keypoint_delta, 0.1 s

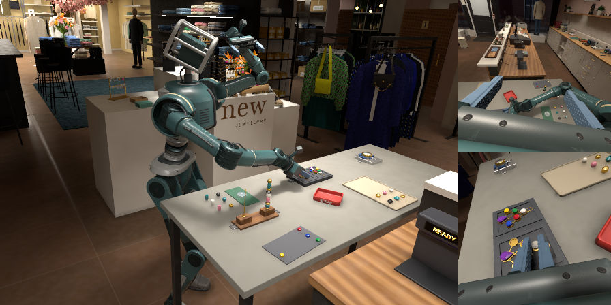R 378 661 1419, 77 55 33, 40 0 -92, 13. L 99 131 1569, 38 29 -88, -92 13 -36, 110. Base. Camera 697, 1 37 93, 100 -3 0

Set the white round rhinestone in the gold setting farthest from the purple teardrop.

R500508500500506492495505502 L504500499499500500499501499 B500500500
